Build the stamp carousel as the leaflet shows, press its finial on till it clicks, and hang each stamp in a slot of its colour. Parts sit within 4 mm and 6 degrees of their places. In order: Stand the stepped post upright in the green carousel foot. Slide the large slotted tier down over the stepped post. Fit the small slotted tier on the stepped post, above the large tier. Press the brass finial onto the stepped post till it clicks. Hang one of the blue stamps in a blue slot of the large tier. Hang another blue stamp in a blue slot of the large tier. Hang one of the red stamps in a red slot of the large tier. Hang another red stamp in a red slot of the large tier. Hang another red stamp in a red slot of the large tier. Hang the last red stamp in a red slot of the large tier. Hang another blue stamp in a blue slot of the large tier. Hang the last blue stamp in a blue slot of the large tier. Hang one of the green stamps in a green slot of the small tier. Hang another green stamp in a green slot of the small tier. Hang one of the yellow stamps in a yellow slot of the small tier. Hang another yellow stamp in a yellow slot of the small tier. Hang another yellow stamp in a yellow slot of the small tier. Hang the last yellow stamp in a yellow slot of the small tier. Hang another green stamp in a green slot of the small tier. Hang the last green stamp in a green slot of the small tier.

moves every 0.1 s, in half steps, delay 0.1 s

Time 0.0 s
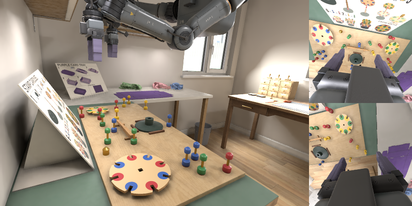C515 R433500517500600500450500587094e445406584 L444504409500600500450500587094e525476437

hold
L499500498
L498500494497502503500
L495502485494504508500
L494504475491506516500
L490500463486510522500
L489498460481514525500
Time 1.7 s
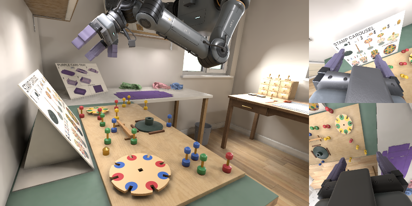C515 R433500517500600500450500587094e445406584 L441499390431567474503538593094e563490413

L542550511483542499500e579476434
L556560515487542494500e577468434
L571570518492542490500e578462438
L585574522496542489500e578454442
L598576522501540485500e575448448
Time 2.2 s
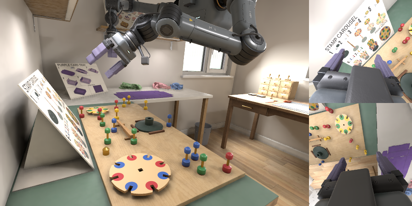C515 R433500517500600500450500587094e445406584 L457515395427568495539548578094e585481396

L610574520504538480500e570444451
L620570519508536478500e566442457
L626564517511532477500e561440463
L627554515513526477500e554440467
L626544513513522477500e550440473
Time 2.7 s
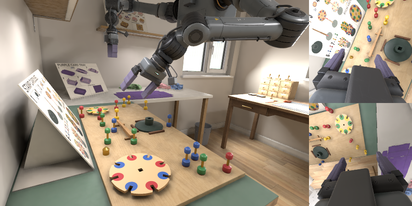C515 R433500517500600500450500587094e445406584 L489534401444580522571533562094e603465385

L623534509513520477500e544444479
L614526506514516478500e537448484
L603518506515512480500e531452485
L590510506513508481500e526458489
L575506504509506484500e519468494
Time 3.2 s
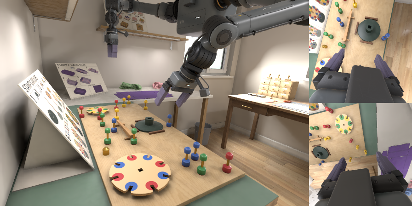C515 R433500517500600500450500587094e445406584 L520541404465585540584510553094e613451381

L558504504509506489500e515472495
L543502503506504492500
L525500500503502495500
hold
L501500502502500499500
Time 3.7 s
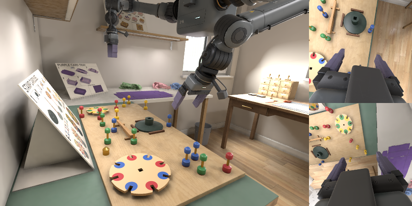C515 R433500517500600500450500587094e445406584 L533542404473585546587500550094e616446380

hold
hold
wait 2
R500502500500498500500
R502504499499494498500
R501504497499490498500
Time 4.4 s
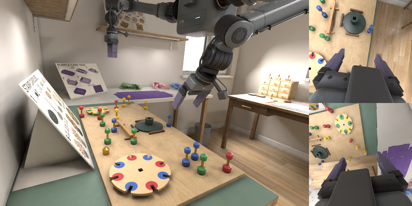C515 R433501517501600500448500586094e445406584 L532542405474585546587500550094e616447380

R501506497497488499500
R503508497497486497500
R504512499497482497500
R503512497497478497500
R505514496496476495500
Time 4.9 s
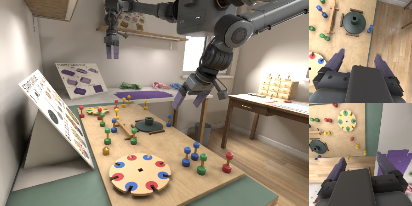C515 R433503516503600498436504576094e445408585 L532542405474585546587500550094e616447380

R504514494496472495500
R504516494494470496500
R506518494492468496500
R507520496492464496500
R506520494491462497500
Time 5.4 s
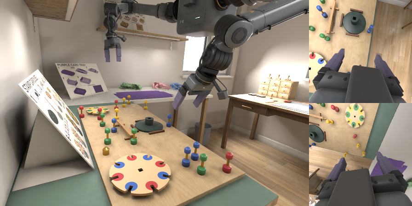C515 R435508515509599494416511553094e444410585 L532542405474585546587500550094e616447380

R506520494490460495500e499520509
R507522496488458496500
R506524494487454498500
R506526494487452498500
R506526494485452499500
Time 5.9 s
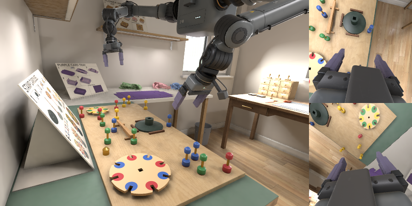C515 R437514513516598488402518512094e444415586 L532542405474585546587500550094e616447380

R506526494483450499500e500520506
R507526496481448500500e501526510
R505528496482446502500
R506528498480446504500
R505528496478446505500
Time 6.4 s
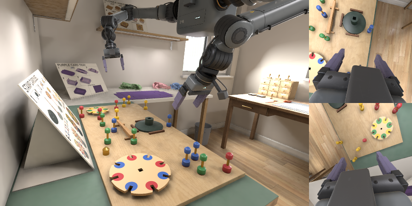C515 R438522511523595481409514461094e444420587 L532542405474585546587500550094e616447380

R506530498477444506500e503524508
R506528498475444506500e503524509
R506530500473444509500e503520509
R506530500474444511500e505522509
R504530501473444513500e506522511
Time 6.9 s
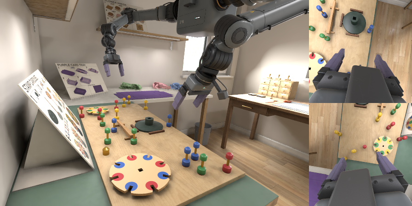C515 R440529511528592474438497422094e445425588 L532542405474585546587500550094e616447380

R503530503471444514500e503520508
R504530505471444514500e505520509 L500500500
R504528505472444516500e504518507
R504528505472444518500e507518508
R504528505471446520500e508522512
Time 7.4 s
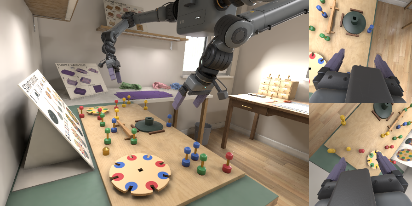C515 R441538512533588465495465407094e446431590 L532542405474585546587500550094e616447380

R503530508471448520500e508522510
R503528509471448520500e508518510
R503526509472448522500e508516510
R504528511472450524500
R502528512472452524500
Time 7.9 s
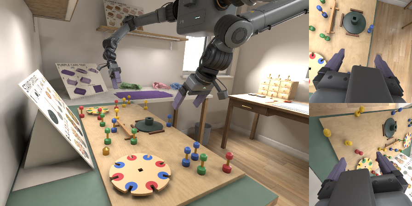C515 R442546515534584458546446430094e448436593 L532542405474585546587500550094e616447380

R502524512472454524500e508516510
R502524512474456523500e510518511
R503524514475458525500e508516510
R504522511475458525500e507514508
R503522514477460525500e507514508
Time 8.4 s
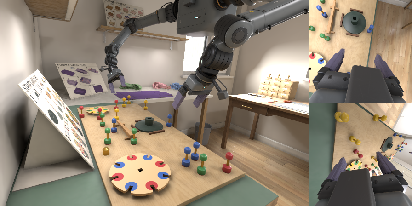C515 R443553518534581452581449471094e450441595 L532542405474585546587500550094e616447380

R503522514478462524500e506512506
R503520514480464523500e506512506
R503518514480466523500e507512508
R503518514482468523500e507510508
R503516514484470520500e506510506
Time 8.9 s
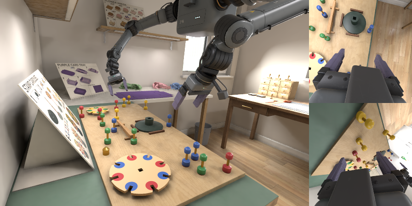C515 R444558522533579448594467510094e452444597 L532542405474585546587500550094e616447380

R502514512484472520500
R502514512485474520500
R502512512487476517500
R501512510488480515500
R501510508490482514500e506510506
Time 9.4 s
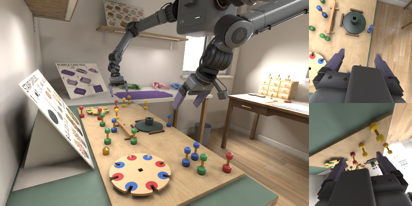C515 R444562525533577446592486536094e453445598 L532542405474585546587500550094e616447380

R503508508492484513500
R503508508493486511500
R500506506492488509500
R499504504494490506500
R501504504497494505500
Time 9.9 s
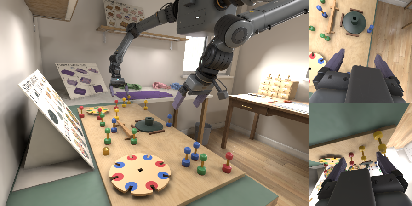C515 R444564527532576444588498548094e453446599 L532542405474585546587500550094e616447380

R501504502499496503500
R503502501
hold
hold
hold
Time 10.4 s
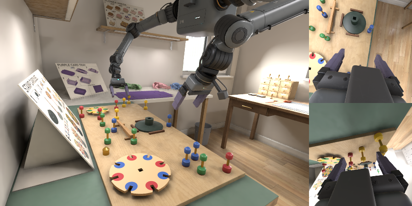C515 R444564527532577444587500550094e453447599 L532542405474585546587500550094e616447380

hold
B501502500
B503509500
B506519500
B510529500
B513537501
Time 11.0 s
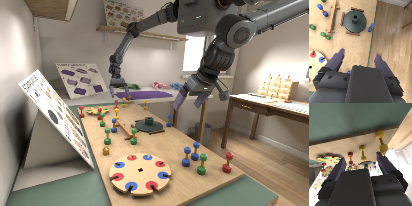C515 R446564522532577444587499550094e455447591 L534542399474585546587500550094e617447372

B516545501
B518551501
B520556500
B521560501
B522563501
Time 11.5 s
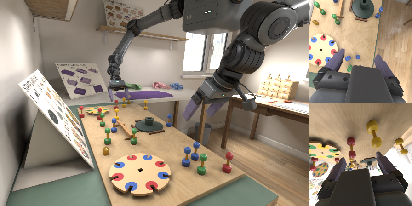C515 R451564493533577444587499550094e460447560 L539542370473585546587500550094e623447342

B522563501
B522562500
B521559501
B519555501
B517550501
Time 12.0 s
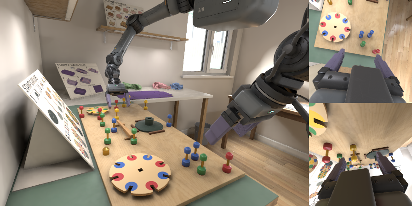C515 R458564457533576444586500550094e467447525 L546542334473585546586500550094e630447307

B515543500
B512535500
B509527500
B506517500
B503508500
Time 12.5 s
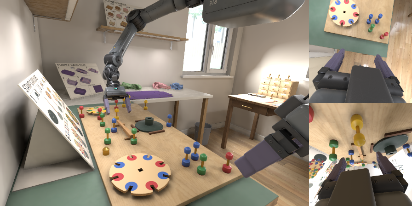C515 R462564435533576445586499550094e470447506 L551542313473585546586500551094e634447289

hold
hold
hold
hold
R503508495500500500460
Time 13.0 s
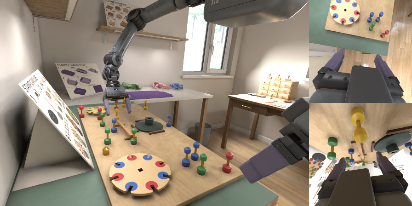C515 R462564435533577445586499550094e470447506 L551542313473585546586500551094e634447289

R507518489500500500460
R513528481500500500460
R514536478
R513536477
R512530479501502502460
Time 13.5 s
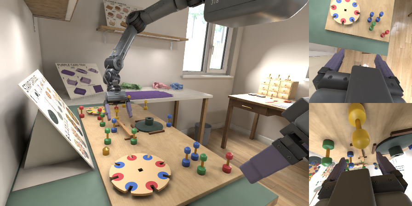C515 R465571431533576445586499551079e470453500 L551542313473585546586500551094e634447288

R511526482501502502460
R508522487500500500468
R507516489
R504510492
R503506497
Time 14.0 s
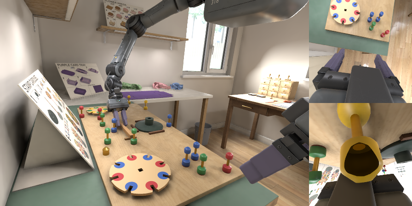C515 R467577427533577445586499550025e471457497 L551542313473585546586500551094e634447288

hold
hold
hold
R500500500500500500475
hold
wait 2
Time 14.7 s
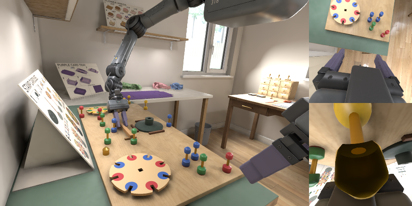C515 R467577426533577445587499550017e471457496 L551542313473585546586500551094e634447288

hold
hold
R500494500
R500484500
R500468500
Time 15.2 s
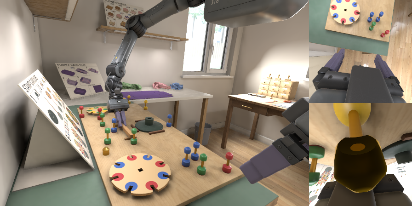C515 R467576426532577445587500550011e471456497 L551542313473585546586500551094e634447288

R499450503501504497500
R503442503507512489500
R511446507515524476500
R518456509522538463500
R523464511528548453500
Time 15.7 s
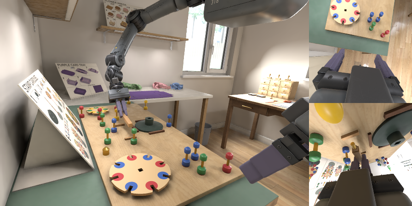C515 R470562427535577447593480532011e471448505 L551542313473585546586500551094e634447288

R527468512534554449500
R527468512535554446500
R528468514533554447500
R527468512533556447500
R525468513535556446500
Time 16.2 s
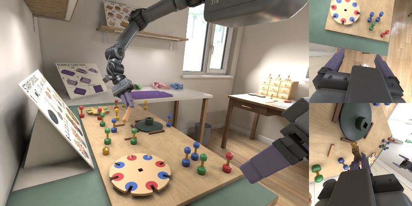C515 R477553431546573449572436472011e473446511 L551542313473585546586500551094e634447288

R525468513535556446500
R525466511535556446500
R527466512535556446500e513488525
R525466511534556449500
R524468509534556449500
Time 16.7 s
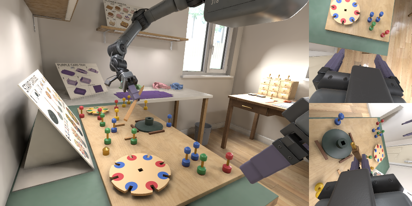C515 R484544434552565445508432427011e477444519 L551542313473585546586500551094e634447288

R527468510533556447500
R524466509533556447500
R522468509535556446500
R522472509535556446500
R520482510533556447500
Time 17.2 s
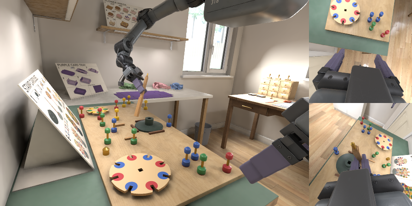C515 R491535437552558437440472425011e484440528 L551542313473585546586500551094e634447288

R520496510532554449500
R517506507526544458500
R510508505516530473500
R505506503510516486500
R503504501504506494500
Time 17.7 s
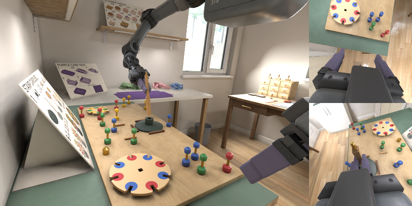C515 R494536439547555431414510450011e488439532 L551542313473585546586500551094e634447288

hold
hold
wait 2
R498506501
R498512501499498498500
R500512500
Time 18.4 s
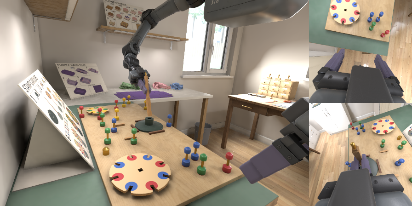C515 R494537439548555431414511449011e487440531 L551542313473585546586500551094e634447288

R502510499
R501510502
R500508500
R500506500
R500504500
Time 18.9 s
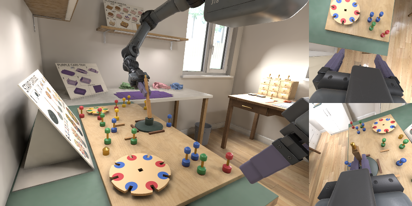C515 R494540439548555431415511449011e487442530 L551542313473585546586500551094e634447288

R498504501
R494502502
R494502502
R498504501501500502500
R508506497503500509500
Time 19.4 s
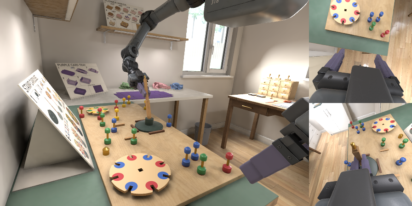C515 R494541439548554431415511449011e486442530 L551542313473585546586500551094e634447288

R515508495506500517500
R518506496504500518500
R514504497503500514500
R508502497503500508500
hold
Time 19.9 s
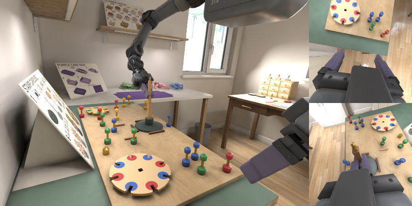C515 R497542438541563434414502449011e488441532 L551542313473585546586500551094e634447288

hold
R502504499
R502510499501500502500
R504516499
R504520501501500502500
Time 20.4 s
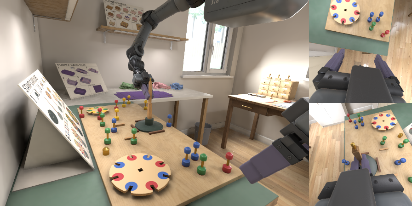C515 R498544438540563434414502449011e488441532 L551542313473585546586500551094e634447288

R502518499501500502500
R502516499501500502500
R502510499
R500506500
hold
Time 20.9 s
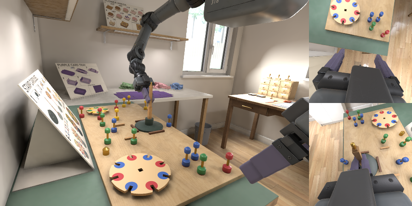C515 R498548438539564434414500449011e488444530 L551542313473585546586500551094e634447288

hold
hold
R500504500500500500523 L500500500500500500461
hold
hold
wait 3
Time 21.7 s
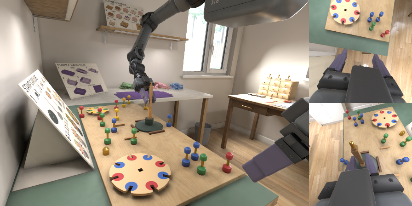C515 R498548438539564434414501449034e487444530 L551542313473585546586500551064e634447288

hold
hold
R499496504
R495490510 L496502501
R487480517 L492504503497502499500
R479466526 L489506504
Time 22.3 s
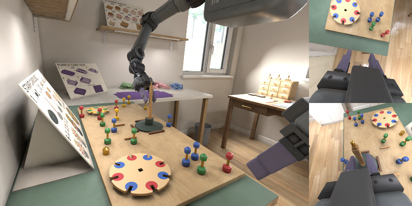C515 R497547439539564434414501449034e488442532 L550542313473585546586500550055e633448289

R468450525503502501500 L482508504496504499500
R457434516508504504500 L477512506495506497500
R449424504512506504500 L471514508495506497500
R444416496514506504500 L467516509493508498500
R442412492514508504500 L465518509491508497500
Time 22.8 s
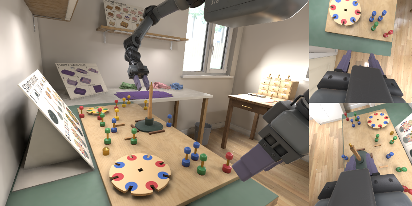C515 R486530443535570437412501453034e491430537 L544545314477587543589501546055e626455289

R441412492512508504500 L461518509491508497500
R447424486512506504500 L461518509491508497500
R455440473514506504500 L461518509491508497500
R468468449514508504500 L461518509491508499500
R481500424514508504500e445532449 L463518508492508496500
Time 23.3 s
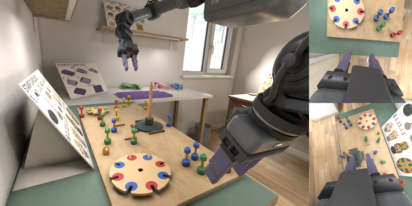C515 R472510438527579444409503459034e489427535 L534550317483591537592502539055e614464291

R492522408514508504500 L465518508492508496500
R494530401515506506500 L460518507491508497500
R499534401515506506500 L463518510491508497500
R498534399513508506500 L461518511491508497500
R499534401512508504500 L461518509491508497500
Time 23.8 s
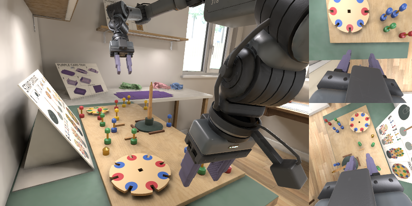C515 R470516412520586454406504466034e471440512 L523555320488594531595502531055e600469295

R499534401514508504500 L463518508491508499500
R499534403515508506500 L463518508491508499500
R499534403515508506500e475524380 L463518508491508497500
R506542416515508506500e485520387 L459518509491508497500
R518554433513508506500e497524404 L461518509492508496500
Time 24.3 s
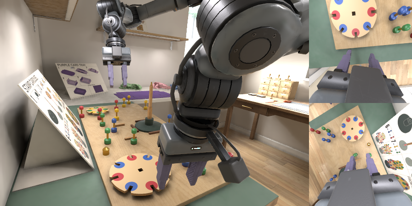C515 R470526386514593465404504474034e463449479 L512560322493597524597501524055e585472300

R532570458513508506500 L463518510492508496500
R544584479515508506500 L463518510491508499500
R550590492515508506500 L465516509491508499500
R553592495512508504500 L471514508493506498500
R551590496512508504500 L475510506493504498500
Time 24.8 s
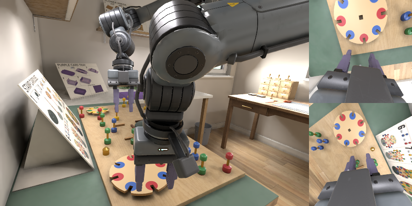C515 R480548377507597477402502482034e468461462 L502565324497598517599500516055e572473306

R549588496513506506500 L480508504496504499500
R541572497510506505500 L486506503497504499500
R529548499507504502500e520520470 L494504500497502499500
R513526500505502503500 L494502502
R504510499
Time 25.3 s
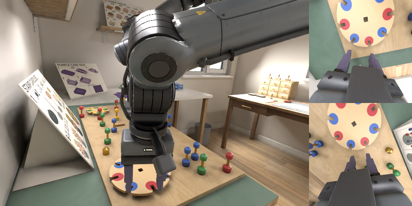C515 R491567376502599486401500487034e475469453 L498567325499599514599500513055e567473309

hold
hold
R501506497499500498521 L499508503
R502516493 L498518507
R503528491 L499530511
